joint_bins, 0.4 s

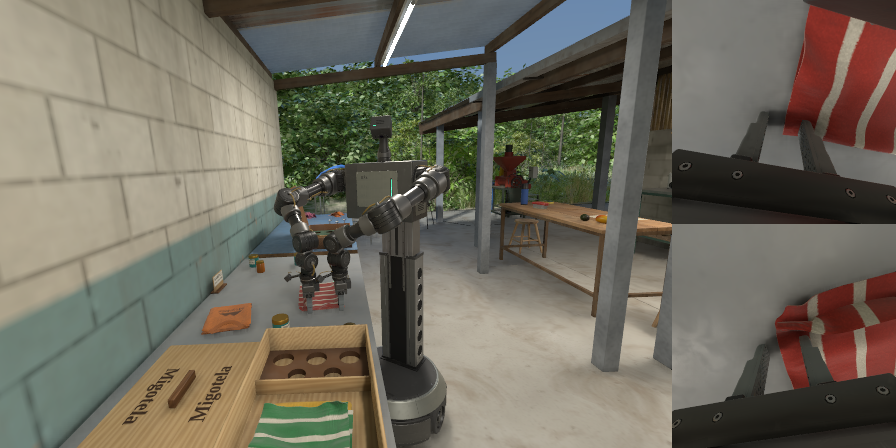R joints 83 6 -126 78 -55 1 34, 515 -114 14, -3 -3 -100, -75 -65 4, 37. L joints 76 -5 -115 83 -63 -9 129, 429 -16 14, -2 -3 -100, -75 -66 4, 37. Torso joints 820. Base. Camera 1416 734 602, -78 -60 -19, -60 80 -5

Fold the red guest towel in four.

128 129 128 130 129 126 128 70 127 127 128 125 127 130 127 72 128 128 128 128
